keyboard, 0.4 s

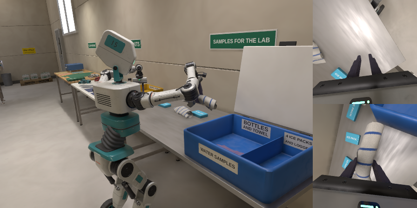R 279 436 1573, 26 92 29, -62 39 -68, 58. L -177 505 2053, 0 100 0, -100 0 -3, 30. Base. Camera 687, -2 28 96, 100 7 0

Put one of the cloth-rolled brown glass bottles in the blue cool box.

R> d46 r11 s60 i1 e8 l1 x10
